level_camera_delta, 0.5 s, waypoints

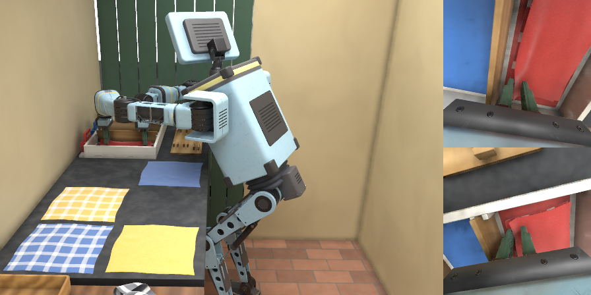R -353 734 1936, 1 100 0, 2 0 -100, 16. L -543 730 1935, 0 100 1, 1 1 -100, 16. Base. Camera 1569, 1 36 93, 100 -3 0

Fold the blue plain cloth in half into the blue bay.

R498446495500500500503 L500446493500500500503 B500500500
